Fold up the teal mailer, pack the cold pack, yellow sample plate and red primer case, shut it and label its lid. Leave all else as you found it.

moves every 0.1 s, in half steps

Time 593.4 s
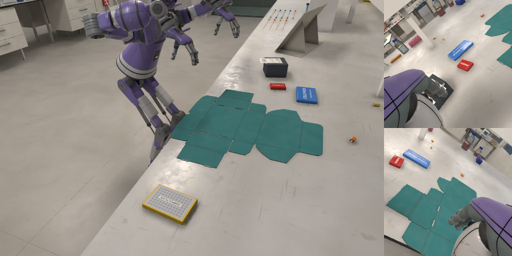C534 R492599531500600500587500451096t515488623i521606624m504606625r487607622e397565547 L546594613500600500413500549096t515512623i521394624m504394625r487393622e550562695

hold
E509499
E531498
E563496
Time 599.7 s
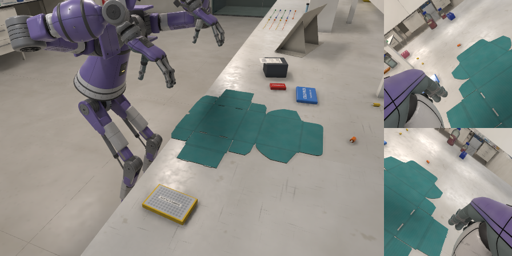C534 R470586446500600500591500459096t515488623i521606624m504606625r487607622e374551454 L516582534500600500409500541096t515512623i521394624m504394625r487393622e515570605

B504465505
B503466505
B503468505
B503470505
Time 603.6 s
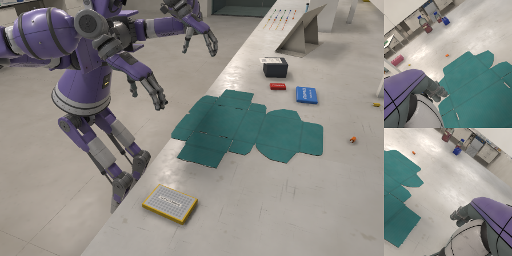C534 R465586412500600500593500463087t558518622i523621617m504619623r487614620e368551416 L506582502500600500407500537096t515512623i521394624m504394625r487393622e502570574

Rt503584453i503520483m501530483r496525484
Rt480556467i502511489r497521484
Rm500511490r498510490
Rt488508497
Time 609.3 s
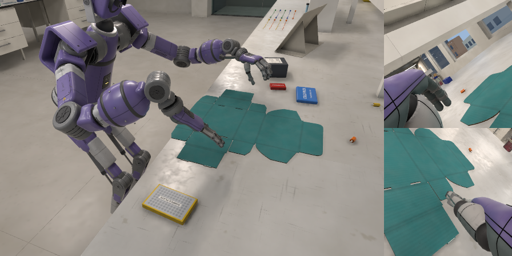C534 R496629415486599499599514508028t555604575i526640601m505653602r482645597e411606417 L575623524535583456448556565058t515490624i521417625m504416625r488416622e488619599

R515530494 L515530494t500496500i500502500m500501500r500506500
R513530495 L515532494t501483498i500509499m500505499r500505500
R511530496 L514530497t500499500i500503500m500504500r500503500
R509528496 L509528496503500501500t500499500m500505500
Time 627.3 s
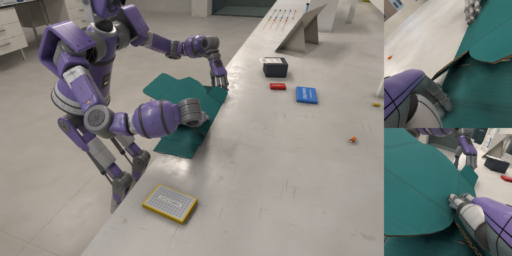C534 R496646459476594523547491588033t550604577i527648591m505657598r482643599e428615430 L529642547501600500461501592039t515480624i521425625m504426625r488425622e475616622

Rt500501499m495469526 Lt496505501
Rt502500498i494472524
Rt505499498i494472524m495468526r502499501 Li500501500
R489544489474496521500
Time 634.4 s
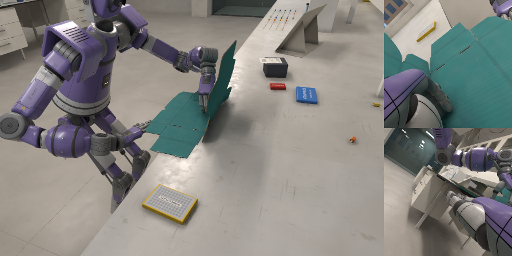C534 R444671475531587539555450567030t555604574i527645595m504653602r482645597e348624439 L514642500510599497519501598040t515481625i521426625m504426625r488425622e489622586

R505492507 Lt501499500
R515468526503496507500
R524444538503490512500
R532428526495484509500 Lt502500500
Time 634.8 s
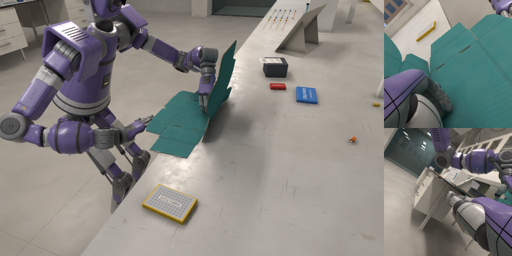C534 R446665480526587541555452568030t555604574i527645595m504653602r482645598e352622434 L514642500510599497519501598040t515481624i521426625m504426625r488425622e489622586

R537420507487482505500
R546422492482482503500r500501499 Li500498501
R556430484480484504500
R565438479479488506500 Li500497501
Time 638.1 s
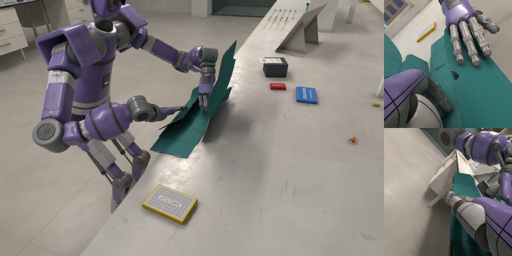C534 R477650471529595511542477588031t555604574i527645595m505654602r481649591e387624423 L514642500510599496520502598040t514480624i521425626m504426625r488425622e489622587

R496528491485506523500m498488511 Lt505501501
R488506492486506529500
R479482491485504534500 Li501498501
R474468493486504536500 Lt505502501
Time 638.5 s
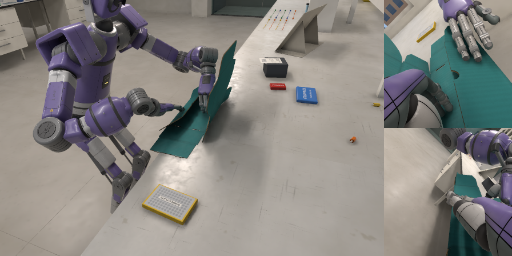C534 R474645471519598508545485588025t555604574i527645595m503643612r485637605e389621421 L514642500510599496520501598040t515480625i521426626m504426625r488425622e489622586

R466468501494504533500m499500500
R451486513510502526500m501507493r497481512 Lt505501500
R435506521524500516500m501509491r498490506
R424528519528500506500m501508493r498498501 Li500496500
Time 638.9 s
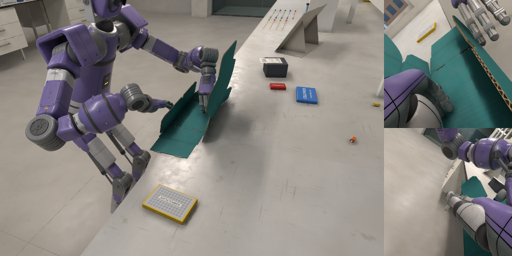C534 R462643474506598518546481587029t555604574i527645595m504650605r483616619e386618419 L514642500510599496520502598040t515481624i522427626m504426625r488425622e489622586

R425526506523504498500m501505495r499511493
R437494476510506498500r500522485
R448464450501508502500r500520486e425406480
R459452445497506503500r501513490e442438495
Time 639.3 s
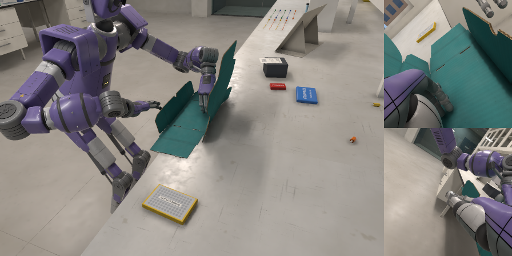C534 R449640468509597524550475583030t555604574i527645595m504653602r482638605e366604417 L514642500510599496520502598040t515481624i521426625m504426625r488425622e489622586

R462454448497506503500r500509491e451492517
R468454446499506503500
R488450438504508499500
R519446434512508493500 Lt504500501i499496500
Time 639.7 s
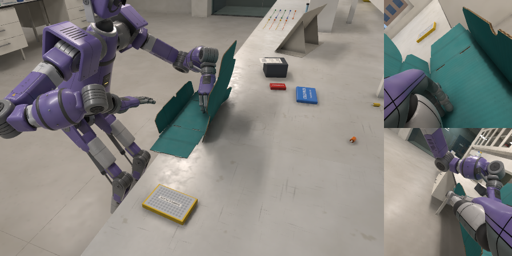C534 R444629456512596525554473580030t555604574i527645595m505653602r482644598e357605421 L514642500510599496520502598040t515481624i521426625m504426625r488425622e489622586

R555450437521506487500
R572458448525504486500
R550478469516504492500
R517494489
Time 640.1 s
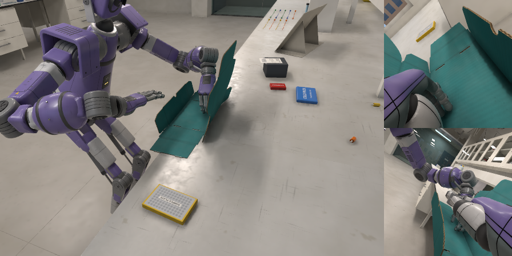C534 R455622448519591537554459573030t555604574i527645595m505653602r482644598e364601416 L514642500510599497520501598041t515481624i521425625m504426625r488425622e489622586

hold
Li500498501
Rt501500500
Rt513490506i499494507m500497504
Rt523465522i497483517m500486512r501494506 Li501498501
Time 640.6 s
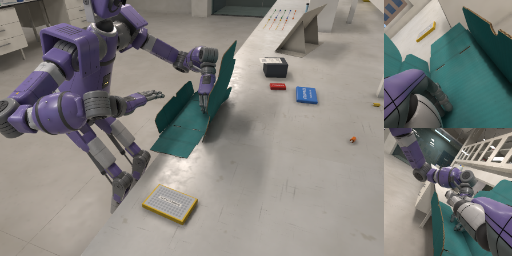C534 R455622448520591537554459573031t558602575i527644596m505653602r482644598e364602417 L514642500510599497520501598040t515481625i520425625m504426625r488425622e489622586

Rt512435540i495473523m499475519r503485513
Rt476413545i495467522m499462519r504471520
Rt445416530m500470512r504476515 Li501498500
Rm500481505r502483509
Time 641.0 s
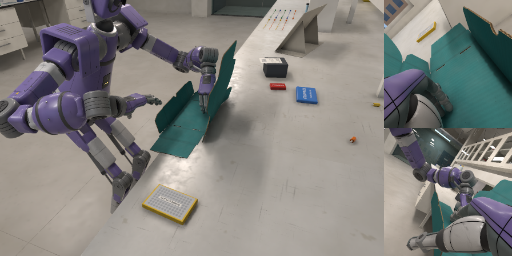C534 R455622448520591536554459573081t551517624i522611622m504616624r486619617e364602417 L514642500510599497520501598040t515481625i521425626m504426625r488425622e489622586

Rt470470499m500491501r501488505
hold
R509500501501500497500t492502500i500496501m500494500r500491502 Lt503500500i500499500
R530498505504502494500t494508501i500495502m500494500r500493501e515486490
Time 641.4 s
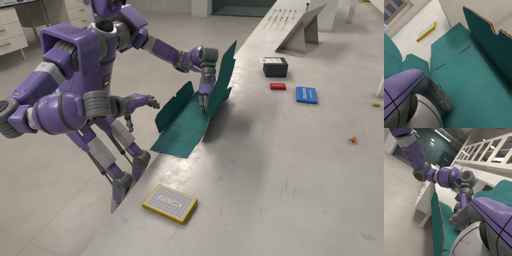C534 R455622448521591537554458573096t520489624i521605624m504606625r487607621e364602417 L514642500510599497520501598040t516481625i521425625m504426625r488425622e489622586

R549496509506502493500i500495501e531486486
R558494510508502493500t498505500i500493500m500495500r500495500e543506489
R560492511509502490500t499504500i500495500m500495500r500496500 Li501500501
R561494513509504490500t500504500i500496500m500495500r500496500
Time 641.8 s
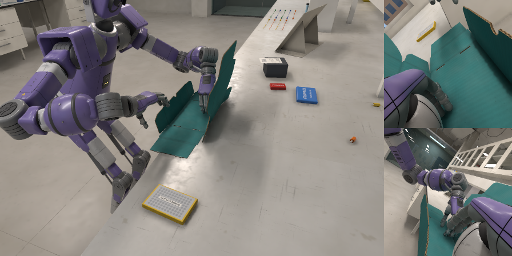C534 R466620451526587541552451570084t515498625i521597625m504600625r487600622e372603414 L514642500510599497520501598041t515481624i521425625m504426625r488425622e489622586

R558492511509504490500t500504500i500495500m500495500r500495500
R558494511509504490500t500504500m500495500 L499526503
R559494509508504488500t500504500i500495500m500495500r500496500
R559498502508504488500t500504500i500495500m500495500r500495500
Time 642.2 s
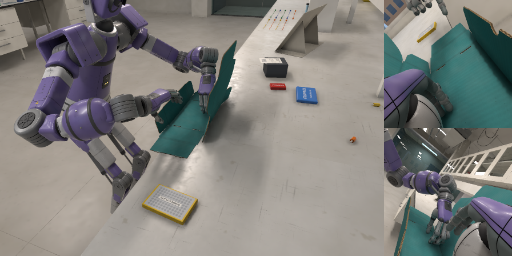C534 R479618454533582546550443566074t515503625i521592625m504593625r487595622e383612416 L514642500510599496520502598041t515482624i521426626m504426625r488425622e489622586

R556504491509504490500t500504500i500495500m500495500 Lt503499501
R547514473508504493500i500495500m500495500r500495500
R538522459506504493500t500503500i500495500m500495500r500495500 Lt502498501
R528526452506506493500t500503500i500495500m500495500r500495500
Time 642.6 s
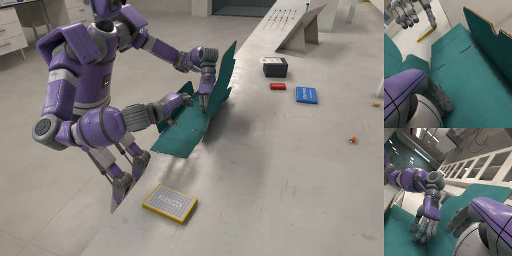C534 R489621449539577550547436561064t515507625i521585625m504587625r487589622e392618419 L514642500510599497519501598041t515481625i521425626m504426625r488425622e489622586

R525526449507506495500t500503500i500495500m500495500r500495500
R524528447505506496500t500503500i500495500m500495500r500495500e521506505
R525528449503506497500t500503500i500495500m500495500r500495500
R527528453504506499500t500504500i500495500m500495500r500495500
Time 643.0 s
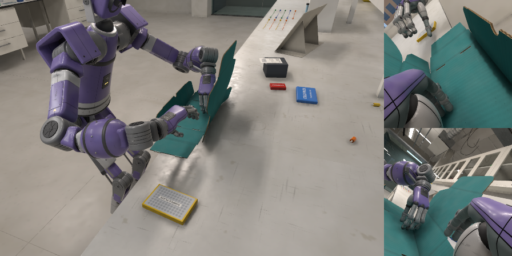C534 R494626438544574551547432556055t515510625i521579625m504581625r487583622e396620421 L514642500510599497519501598040t515481625i521425626m504426625r488425622e489622586

R535528458506508500500t500504500i500495500m500495500r500495500
R544526470509510505500t500504500i500495500m500495500r500495500 Li500500499
R550526480508512510500t500504500i500495500m500495500r500495500 Lt502498499
R556528484509516512500t500504500i500495500m500495500r500495500
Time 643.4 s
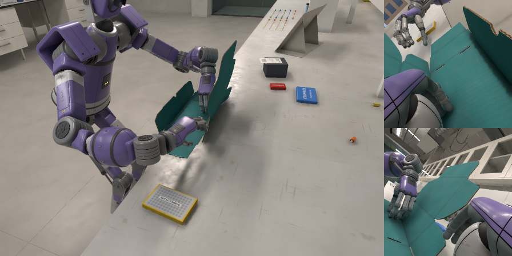C534 R502631432545572553553431549044t515515625i521573625m504575625r487577622e405621423 L514642500510599497519501598040t515481625i521425625m504426625r488425622e489622586

R557526486509516512500t500504500i500495500m500495500r500495500
R556524491507514512500t500505500i500495500m500495500r500495500
R555522498509514512500t500505500i500495500m500495500r500495500
R550520517510510513500t500505500i500495500m500495500r500495500 Li500501501
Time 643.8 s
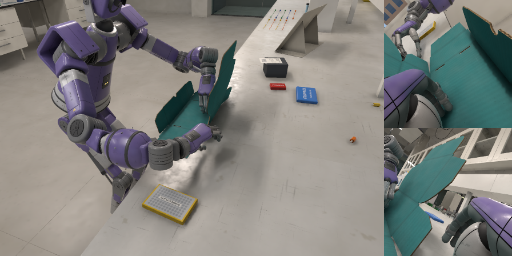C534 R514636430545572553563433538033t515520625i521567625m504569625r487571622e415621426 L514642500510599497520501598041t515481624i521425625m504426625r488425622e489622586

R545516532511506513500t500505500i500495500m500495500r500495500 Lt503498501
R544514541511504513500t500505500i500495500m500495500r500495500 Lt503497501
R537514539509504512500t500506500i500495500m500495500r500495500e521500511 Li501500501
R522508523505504507500t500506500i500495500m500495500r500495500
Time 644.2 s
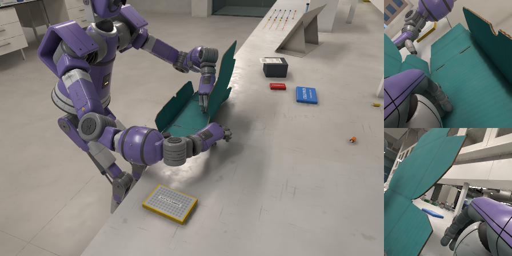C534 R523639438540572557571436531021t515526625i521561626m504563625r487564622e422621430 L514642500510599497520501598040t515481624i521426625m504426625r488425622e489622586

R509502505t500506500i500494500m500495500r500494500
R502502499t500506500i500494500m500495500r500494500
Rt500506500i500494500m500495500r500494500
Rt500506500i500494500m500495500r500494500
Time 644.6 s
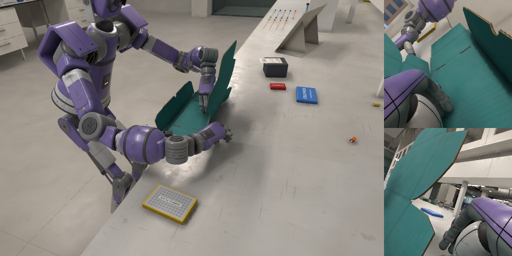C534 R523639439540572558572437529007t515533625i521554626m504557625r487557622e422621430 L514642500510599497520501598040t515481624i521426626m504426625r488425622e489622586

Rt500506500m500495500r500494500
R494502500503498501500t500506500m500495500r500495500 Lt503497500
R471502507504492500500t499506500
R447502512504488500500t500504499i500498499m500499499
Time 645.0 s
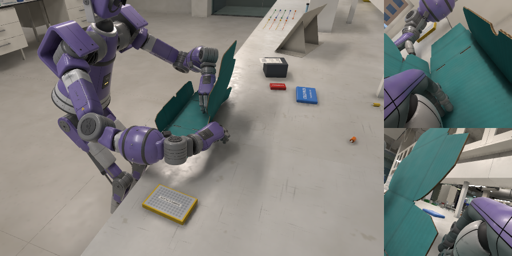C534 R521639440538571559571436530000t515539625i521551626m504551626r487551622e420622429 L514642500510599497520502598040t515481624i521426626m504426625r488425622e489622586

R437502514506486500500t501513495i499492497m500496498 Lt502496500
R437504514508484499500t502521491i499488495m500494497
R441506515508482499500 Li499500500
R442506523503478497500t505533482i498479489m501491495
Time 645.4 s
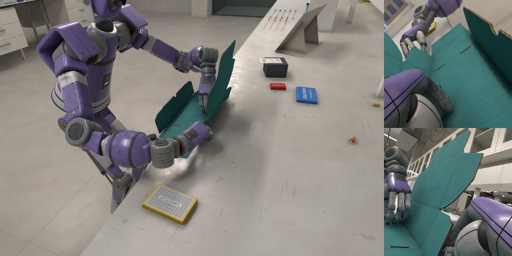C534 R506640443532568567567434535000t514544623i521551626m504549624r487551622e410625428 L514642500510599496520502598040t515481624i521426626m504426625r488425622e489622586

R450502541494480491500t507538476i497474486m501489494
R457500560484486487500i497475486e448510495
R472496565478498483500t507535477e441508493 Lt503496500
R488494567476510482500 Li501500500
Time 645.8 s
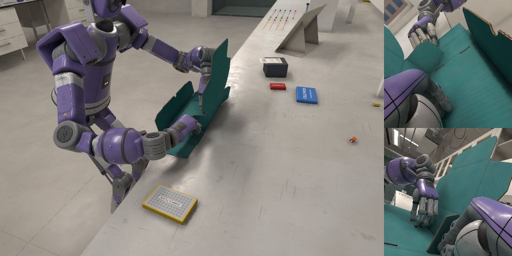C534 R497639454532572562557433548000t515547622i522551626m507549625r487551622e399627427 L514642500510599497520501598040t514481624i520426625m504426625r488425622e489622586

R500494565476518484500t505531480i497477488m498491495
R505494562479522485500t503524485i498482491m497493496
R512498562480526487500t502515491i499487494m498496498 Lt503496500
R519500559481528490500t502505497i500493498m500499500
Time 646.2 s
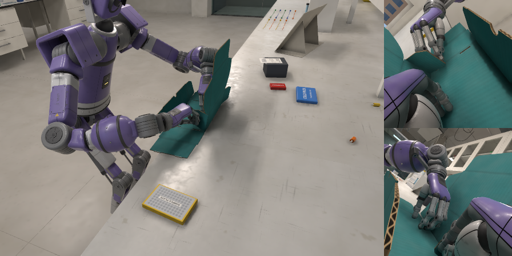C534 R498639467549576542558435550000t513547621i521551625m502548624r487551622e390628426 L514642500510599497520501598040t515481624i521425625m504426625r488425622e489622586

R531500550483528494500t501502498i500496499m501501501
R537498539488526496500t500495501i498501501m500503502
R523500515497510499500i499500500
R502502488506496500500t500498500r500501500e500478483
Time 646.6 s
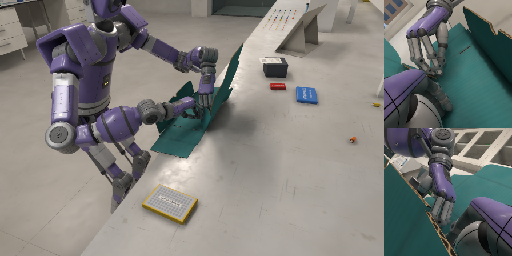C534 R504638475557578528564438546000t514543622i522551626m503550626r488550622e393628426 L514642500510599497520501598040t515481624i521425625m504426625r488425622e489622586

R484504465512484502500e484478482
R474502456513476501500e479502502 Li500501500
R477502442513476499500
R488502415509478496500t501509497i499494498m500497498
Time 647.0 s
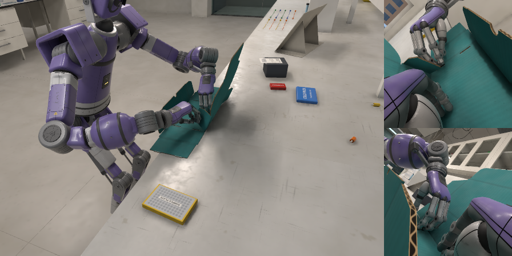C534 R499638466551575542557434549000t513542622i523551626m503551626r487551622e390626425 L514642500510599497520501598040t515481624i521425625m504426625r488425622e489622586

R479500407507486495500t503524488i498485493m501492495
R454498417505494496500t504527486i498484492m501491495 Lt504496501i500502501
R428500432502502499500t503516493i497492496m501494497
R413500442500506500500t501500500i498501501m501498499e408470489
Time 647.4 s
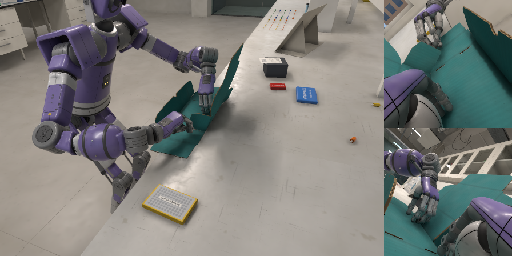C534 R490637449552572547552430549000t512554617i520545623m502549625r487551622e383626425 L514642500510599497520501598040t515481625i521426626m504426625r488425622e489622586

R402498464495506498500t501491503i503504502m502500500
R396496492487504494500t500489504i501505502m501501501 Lt504496500
R392498515479502491500t499490503i501503501m501501500 Lt504496499
R394498531476500488500t498490503
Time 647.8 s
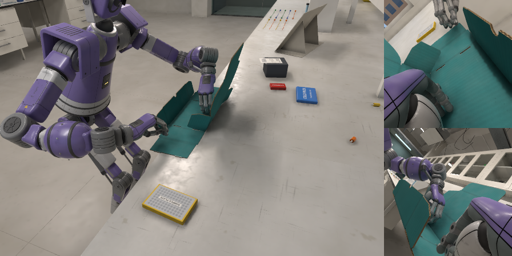C534 R467637446557573538551432553000t514552618i523548625m503549625r487551622e359619427 L514642500510599497520501598040t515481625i521426626m504426625r488425622e489622586

R410504549475500486500t498490502i501503501 Li500500499
R425514571474500482500i502504501e411510580
R462524577479498485500t497490502e445514563
R505536573485496489500e489518526
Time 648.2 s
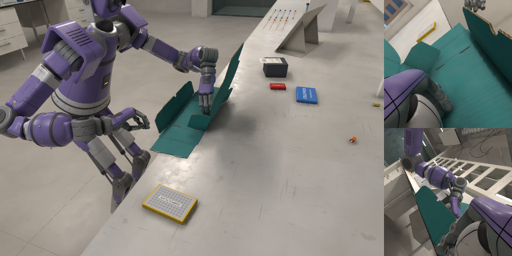C534 R452639459566571525544437564000t514550617i524547624m504549624r487551622e341620442 L514642500510599497520501598040t515480624i521425625m504426625r488425622e489622586

R538534547489496494500t496491502i502506502 Lt504496500
R546520514491494495500
R549506489497492497500 Li501502500
R551496476503490503500t496491503
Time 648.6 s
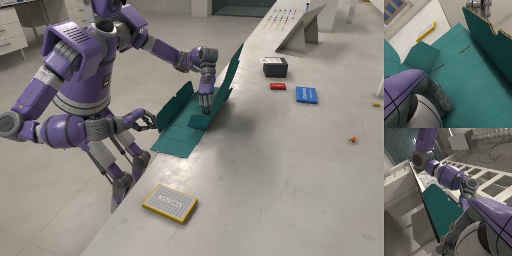C534 R461643464568570523538439570000t514550616i524547625m504548624r487551622e349624438 L514642500510599497520501598040t515481624i521425625m504426625r488425622e489622586

R552488475511488511500
R553486481518486519500i502506502
R556486489522484523500
R558488494519482527500 Li500502501
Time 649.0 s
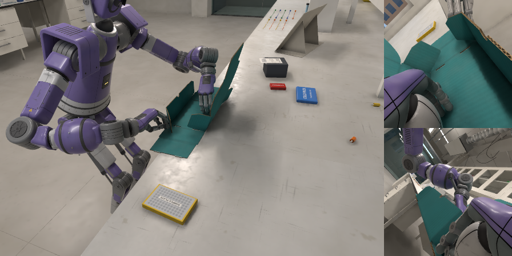C534 R472641461556573538538436566000t514550616i524547625m504548624r488550621e365624428 L514642500510599497520501598040t515481624i521425625m504426625r488425622e489622586

R559490498514482529500
R560492500510482530500
R556490510502480527500
R552486527490476519500m500502501
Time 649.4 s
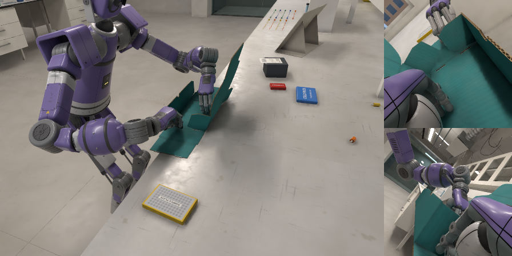C534 R482639462533580551542439568000t514550616i524547625m504548624r488551622e387624423 L514642500510599496520502598040t515481624i521426626m504426625r488425622e489622586

R538484543483476517500
R521486554483482522500
R502488559483488522500 Lt504495500
R487492561482494516500e523482493 Li500501500
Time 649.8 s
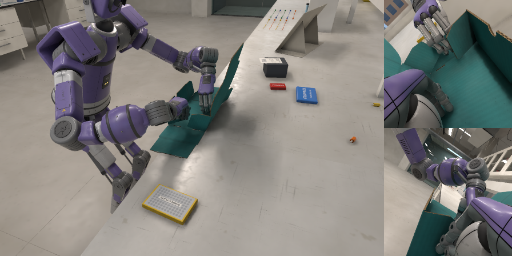C534 R486636473514589544539455580000t514549616i524547625m504548624r488551622e403621422 L514642500510599496520502598040t515481624i521426626m504426625r488425622e489622586

R485498538491498504500e497488493
R492502501501504491500 Lt504494500
R500506468512510482500
R503508443520514479500
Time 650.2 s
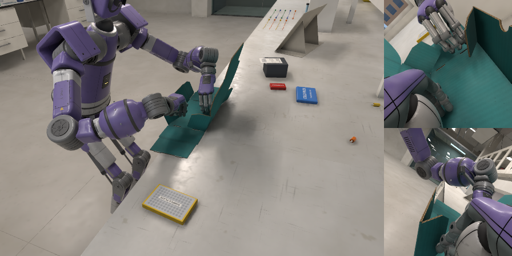C534 R484636475518589542539454580000t514549616i524548625m504548624r488551622e399620421 L514642500510599496520502598040t515481624i521426626m504426625r488425622e489622586

R487508434522520480500
R460506436520526486500m500502501
R458506454513522490500 Lt503495500
R479504480507510495500m500502501
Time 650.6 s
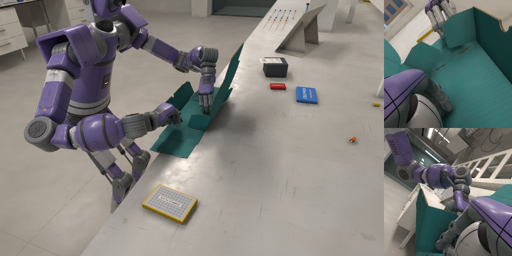C534 R479637463535580549545439566000t515548616i526553626m504547624r488551622e381620421 L514642500510599497520501598040t515481624i521426626m504426625r488425622e489622586

R499502496t495482504i500502501m500503502
Rt495484504
Ri499501500
Rt499495502i499500500m500501500 Li500502499
